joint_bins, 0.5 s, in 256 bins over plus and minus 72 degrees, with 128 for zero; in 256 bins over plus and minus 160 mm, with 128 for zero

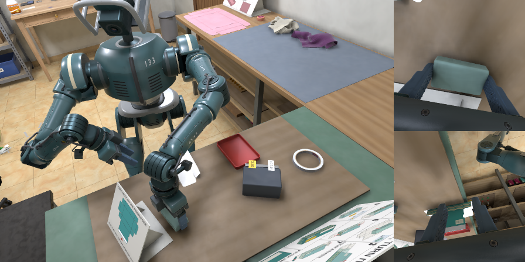R joints 58 30 -42 112 91 -100 -31, 393 -56 92, -12 52 -85, -98 -22 0, 40. L joints 96 5 -102 50 101 -85 -19, 592 49 30, 1 0 -100, 88 47 1, 80. Torso joints 254. Base. Camera 1005 97 693, -74 9 -66, 20 98 -9

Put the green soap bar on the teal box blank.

128 128 128 128 128 128 128 93 134 137 131 140 129 123 126 170 128 128 128 128
